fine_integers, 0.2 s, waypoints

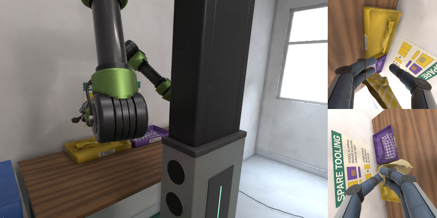R 467 -98 1262, 43 -42 -80, -86 8 -50, 0, tips 0 -4 145, 12 3 146, -12 4 148. L 449 94 1080, 66 -42 -63, 72 10 69, 28, tips 0 23 145, 12 -22 147, -12 -22 147. Base. Camera -429 453 1344, 73 -66 -21, -66 -75 4
46705,-9818,126248,-18514,22572,-9696,0,0,-413,14509,1151,260,14611,-1152,427,14820,44883,9420,107986,16620,15335,2829,2802,0,2300,14521,1152,-2219,14697,-1152,-2203,14708,0,0,0

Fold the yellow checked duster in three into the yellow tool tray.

46722,-9829,126244,-18519,22573,-9706,0,0,2073,13010,1151,-1631,13616,-1151,-1931,13426,44994,8339,108340,16511,13594,3401,2819,0,2354,14552,1151,-2209,14702,-1152,-2193,14713,-1,-9,-1
